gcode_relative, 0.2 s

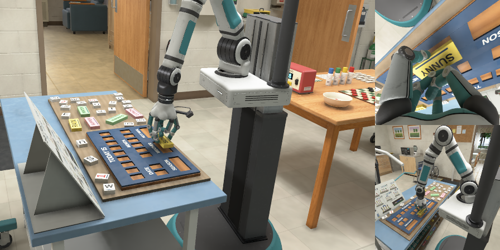R 409 156 70, 7 -2 -100, 99 15 7, 36, tips 0 -37 146, -20 7 93, 12 16 148, -12 17 148, 13 4 122. Base. Camera 806 1489 684, -33 -87 -37, -94 33 7

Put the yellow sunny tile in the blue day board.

G91 G1 X0.0 Y2.1 Z-2.5 A0.0 B0.0 C-0.4 S20.6
